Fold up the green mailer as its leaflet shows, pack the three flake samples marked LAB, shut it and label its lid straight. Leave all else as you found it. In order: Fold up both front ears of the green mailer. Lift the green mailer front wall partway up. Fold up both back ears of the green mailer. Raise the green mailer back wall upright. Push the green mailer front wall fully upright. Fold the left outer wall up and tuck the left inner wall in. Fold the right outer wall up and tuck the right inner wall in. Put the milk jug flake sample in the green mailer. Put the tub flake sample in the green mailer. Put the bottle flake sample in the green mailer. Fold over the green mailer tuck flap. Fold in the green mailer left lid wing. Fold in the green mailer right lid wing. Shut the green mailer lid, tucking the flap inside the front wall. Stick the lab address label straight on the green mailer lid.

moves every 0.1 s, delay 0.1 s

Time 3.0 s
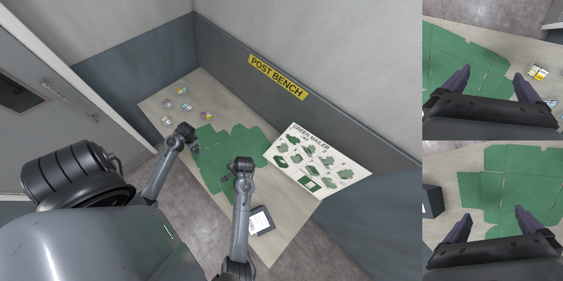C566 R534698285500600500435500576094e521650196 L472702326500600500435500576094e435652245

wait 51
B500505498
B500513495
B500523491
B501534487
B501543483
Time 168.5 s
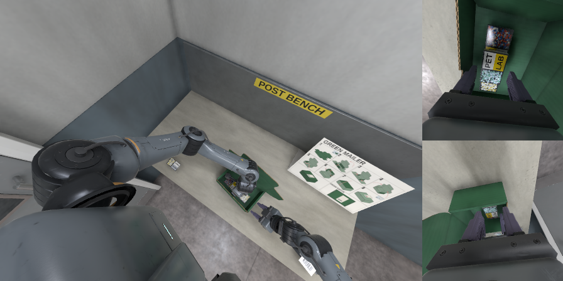C566 R560709243466587536427500431044e596602160 L542723269503600497573500568066e480629309

L499450505492501487500e468487534
L501449507494502487500
L501449509497502487490
L500450510498503487500
L500450511498503486495
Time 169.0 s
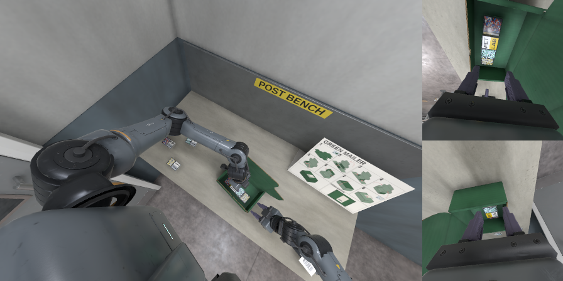C566 R560709243465587536427500431044e596602160 L542695272527595484573490567053e463622326

L501449511499502486500
R500501500 L501449511499502486496
R500509500 L502449512498503486500
R499518500 L504451514498503486500e472480515
R499520500 L513463520498503485500e473485510
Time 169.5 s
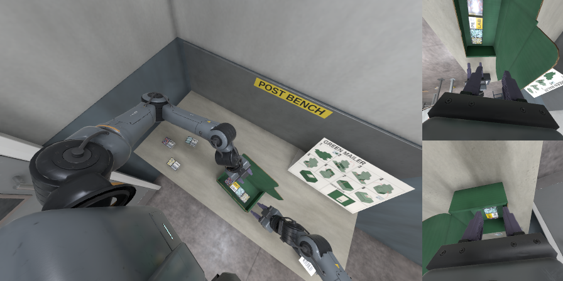C566 R560710243465587536427500431044e596603160 L542667279550584480572473564044e447613336

R500518499 L522478525499502485500e476493504
R500514498 L522491524499502488500
R499511497 L518499518499501492500
R499506497 L510501510
R500506496499501499503 L503501503500500499500
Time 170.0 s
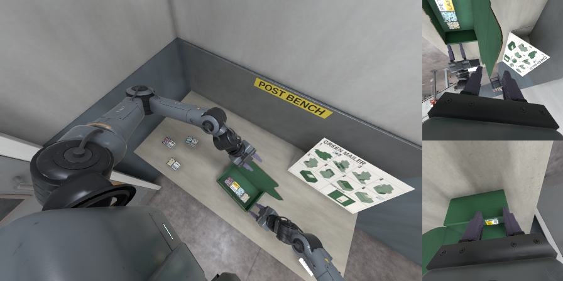C566 R559718243465586537428500431043e594607162 L551656290567570476566458562044e437609339

R499506497499500499503
R499506497499500499503
R499506497499500499503
hold
hold
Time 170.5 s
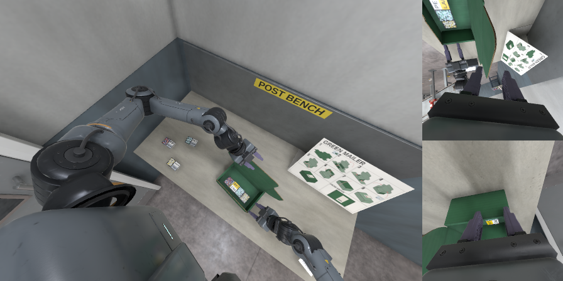C566 R560718243465586538427501431046e594607162 L552656291568570476566457562044e437610339

hold
hold
L498500498
R498506497498500499500
L499501499
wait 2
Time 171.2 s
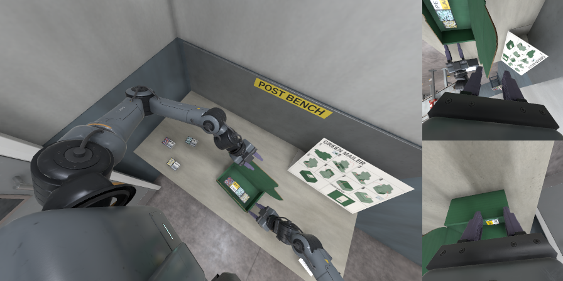C566 R560718243465586537427500431046e594607162 L552656290568570476566457562044e437610339

L499512500500500500494
L500523501
L500526501
L500523501500500499500
L498515498503500497494
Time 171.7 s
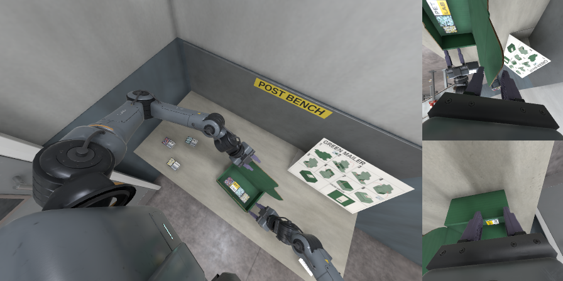C566 R560718243465586537427500431046e594607162 L552665291568570476566457562038e436613337

L496506497505500495500
L495502496506500494494
L493502495507500493500
L492502492507500492494
L492504492507500492500
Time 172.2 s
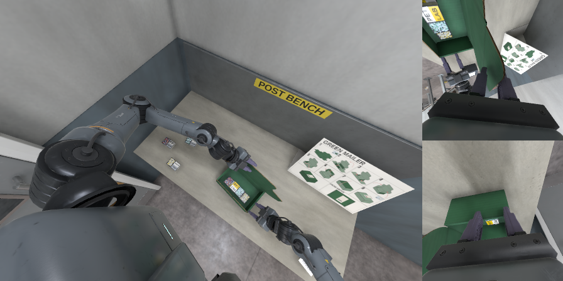C566 R560718243465586537427500431046e594607162 L550668289575564483561444556022e430616334

L492506493508500491494
L492509493509500490500
L494510494510500489494
L494512495511500489500
L496511496511499489496
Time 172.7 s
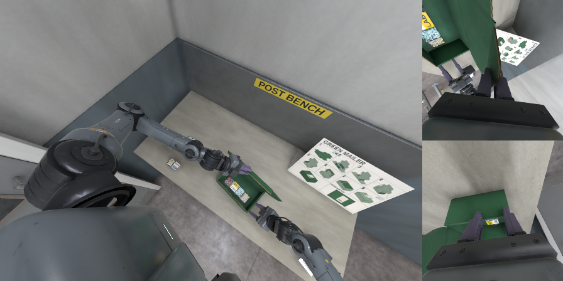C566 R560718243465586537427500431046e594607162 L546671285586551492549425545013e421621329

L496510497511499488500
L497508498511500488497
L498508499511499489533e499512488
L499504500507499493500
L499502501503500497500
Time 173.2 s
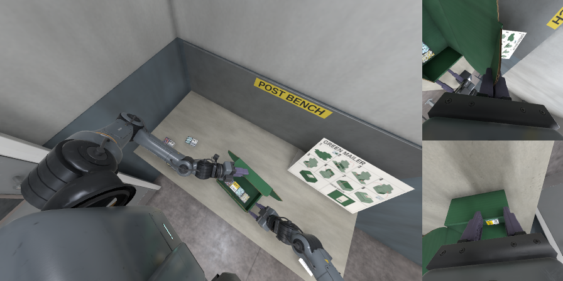C566 R560718243465586537427500431046e594607162 L545675283594534500532410530007e417628321

hold
hold
hold
hold
hold
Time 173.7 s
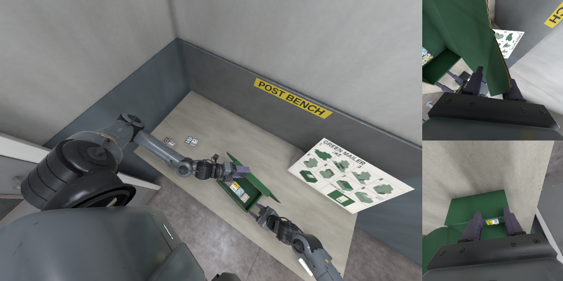C566 R560718243465586537427500431046e594607162 L545675284595532501531409528042e417629321

L499501498
L497508496
L494516495
L494518495
L495518496
L497518498
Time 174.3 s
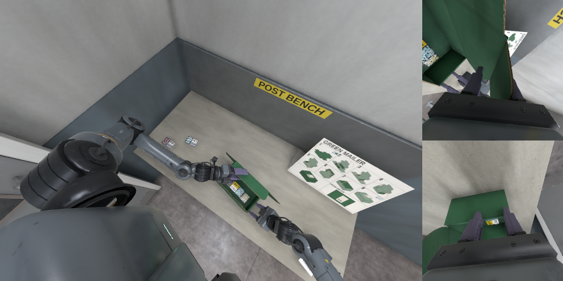C566 R560718243465586537427500431046e594607162 L543681282595532501531409528043e417631319

L499518500
L502518503
L504521504
L505525506
L505528506
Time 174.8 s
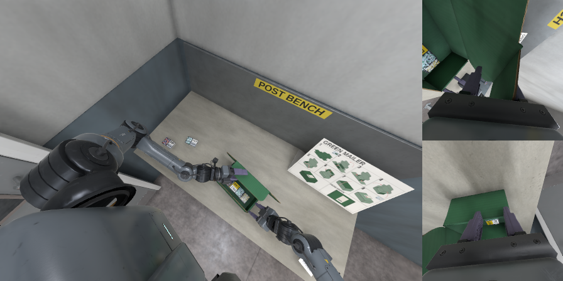C566 R559719243465586537427500431046e594608162 L545686284596527501526407527048e418634316

L504530506
L503532504
R499501498500500500500 L498501498500500500500
hold
L498502497497500504506
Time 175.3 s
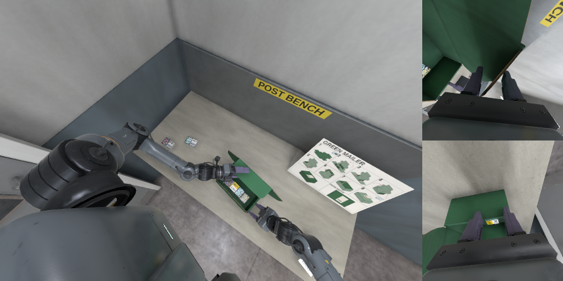C566 R560718242465586538427500431047e594607162 L547684286598519502518405524044e420635315

R499500500
L500505499
hold
hold
R499503499499500499500 L498501499497500508494
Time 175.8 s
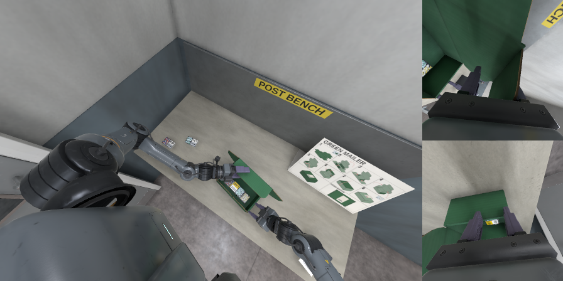C566 R559718242465586537427500431046e594607162 L547685286597522502521406526050e420635315

R499505498498500499500 L496497498495501513500
L499488501492501515500
L504479504489500514511
R499506498 L503481502487500513500
L499489499487501513500
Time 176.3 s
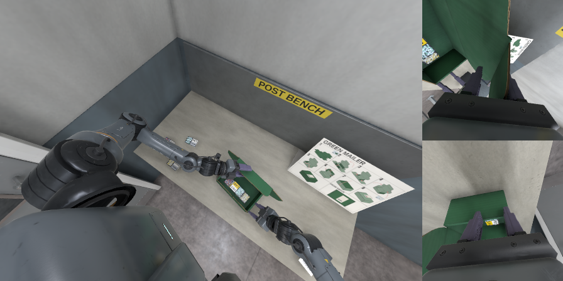C566 R559718243465586537427500431047e594607162 L548678286590543497541417538044e419628322

L496490497488501513500
L496489497489500512500
L496490497492500509500
L496492497495500506500
L497496497497500503500
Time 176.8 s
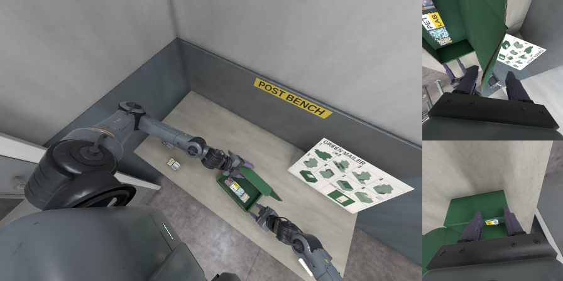C566 R559718243465586537427500431047e594608162 L546673285579559487556436552060e422621329

L499499499
hold
hold
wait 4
L499500500503501497497
L498501499506501493496
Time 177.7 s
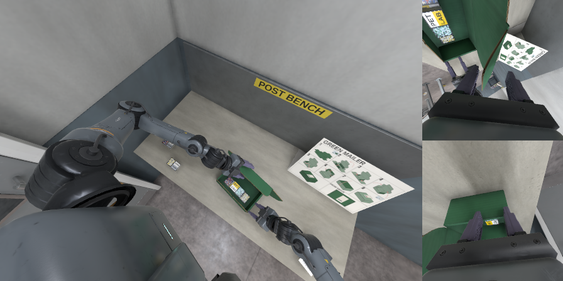C566 R559718243465586537427500431047e594608162 L545672285578560486557438553060e423620330

L496501499507500492500e491503494
L496501499508500491500
L497502498510500489500
L496504496511500488500
L495504496512500487500
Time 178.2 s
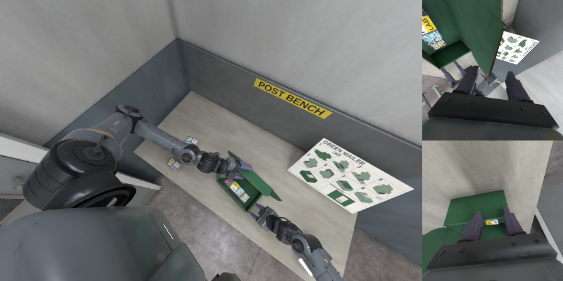C566 R559719243465586537427500431047e594608162 L544673284587549493547422542060e418623326

L495504497512500486494
L495506497512499487500
L496507496513499487494
L496511496513500486500
L496515497511500487500
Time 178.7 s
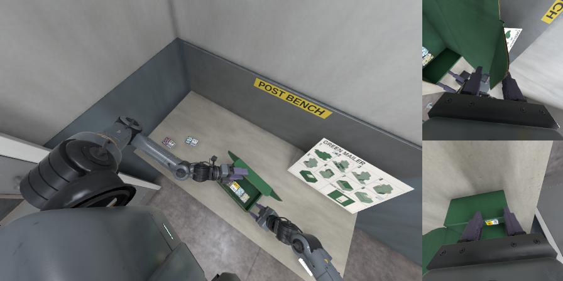C566 R559719242465586537427500431047e594608162 L542676282597526502525406522044e415631317

L497519498507500493500
L499520500
L501520502
L502518503500500500497
L501511502
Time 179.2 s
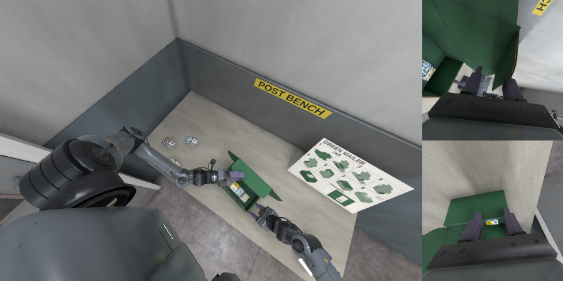C566 R559719243465586537427500431047e594608162 L541685281599513504513401511045e417637311

hold
hold
hold
hold
hold
L501507502494499506500e503497506
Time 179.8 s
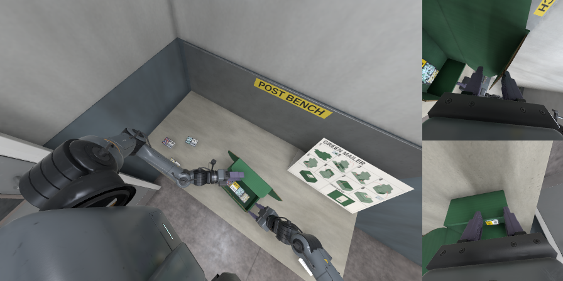C566 R559719242465586537427500431047e594608162 L542688282599513504512401511042e418638310

L504513504489499512500
L506513507488500514500
L507510507489501513500
L507508508493500508500
L508506508
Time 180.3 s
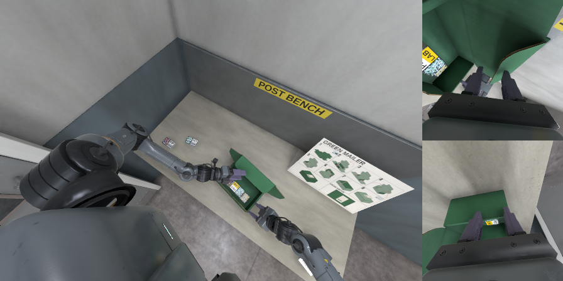C566 R559719243465586537427500431047e594608162 L545693284595531500530409527042e419635314

L506505506
L504502504
L502501503
hold
hold
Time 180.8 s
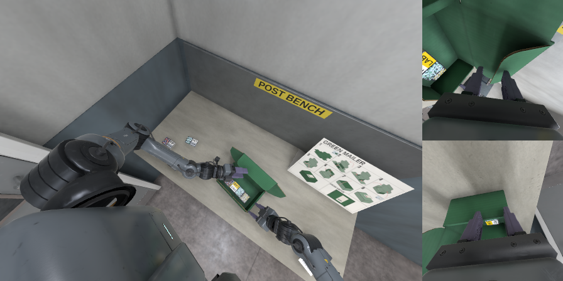C566 R559719243465586537427500431047e594608162 L547694287595532500531409528042e421635315

hold
L491499493499500501494
L482498486
L475499486497501502494
L472501494493502503494
L475503511489503505494
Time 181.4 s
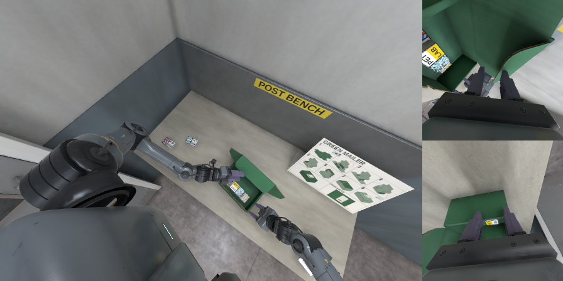C566 R559719242465586537427500431047e594608162 L540694282594534499532410530036e417634315

L481505525486504506494
L484505532484505506496
L484506531483505507497
L484506532484505507500
L484506532484505507500
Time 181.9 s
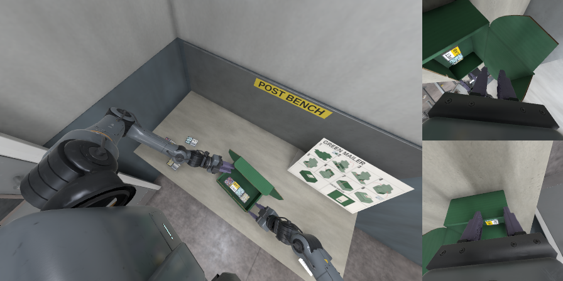C566 R559719243465586537427500431047e594608162 L530696294589541482544425549025e410622325

L484506533484504507500
L485506532484505507497
L486506531485505506500
L490506531485505506500e514494510
L499505529484505507500
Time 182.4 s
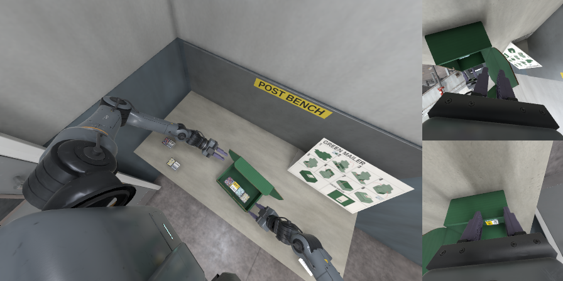C566 R559719243465586537427500431047e594608162 L522699313582543462557449564022e410614331

L510502528484504507500
L518501524484504507500
L523501520485505507500
L525500508485505507500
L522500496485504507500
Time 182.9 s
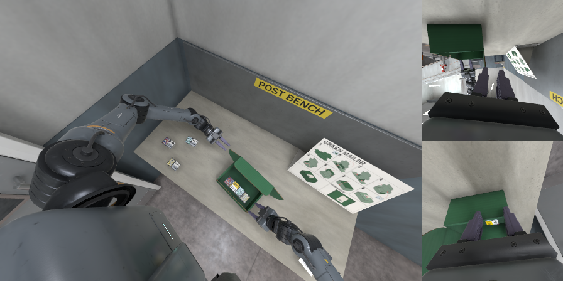C566 R559719243465586537427500431047e594608162 L528700327572539442568478570022e430616334

L517501487487504506500
L513501484490503504500
L506501488494502503500
L501500496
hold
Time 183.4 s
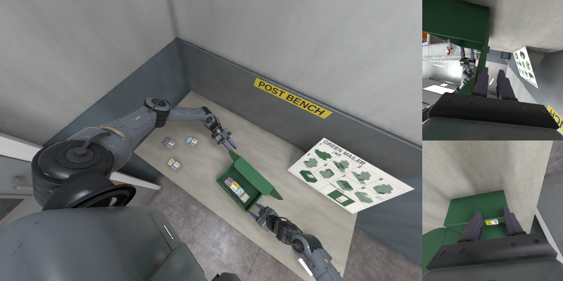C566 R559719242465586537427500431047e594608162 L537700321564531430574500568022e447619332

hold
hold
hold
L495501496500500500508
L492501492500500500520
L492500490
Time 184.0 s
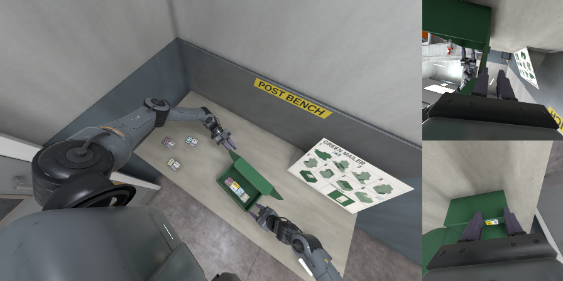C566 R559719243465586537427500431047e594608162 L535701320564531430574501568022e446619332

L495499491500500499534
L496500490
L498500489500500500525
L501500487
R499505499499501499500 L503500485499500500506
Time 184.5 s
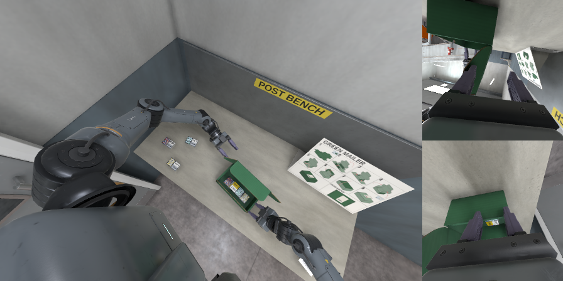C566 R559719242465586537428500431047e594608162 L533700315564531430574500568070e441620332

L506500484
L508500483500500500500
L510501483
L511501483
L510500482
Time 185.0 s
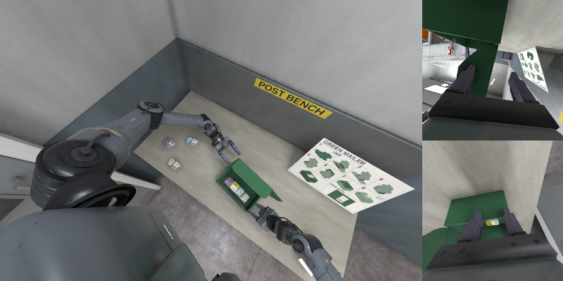C566 R559719242465586537427500432047e594607162 L537701307564531430574500567075e440622331

L508500481500499500491
L511500484
L514500487500500500479
L515500491
L513500493500500500467
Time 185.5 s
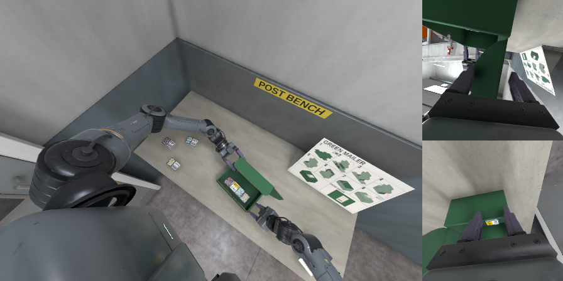C566 R559719243465586537427500432047e594608162 L543700299564531430574500567075e442624329

L511500495
L509500497500499500470
L506501497
L504501497500500501486
L503500499
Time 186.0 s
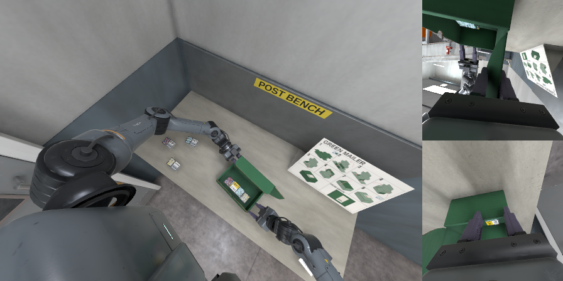C566 R559719243465586537427500432047e594608162 L548700296564531430574500568018e446626327

L503500502
hold
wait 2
L500500500500500500496
hold
hold
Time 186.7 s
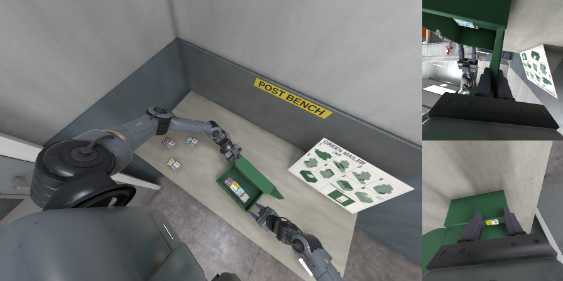C566 R559719242465586537427500432047e594608162 L549700297564531430574500567015e447626327

hold
hold
hold
L500500500500499500517
hold
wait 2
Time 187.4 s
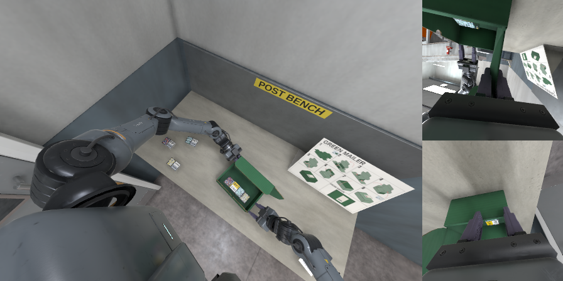C566 R559719242465586537427500432047e594608162 L549700296564531430574501567013e447626327

hold
hold
L498500499500500500526
L495500497
L492501495500500500536
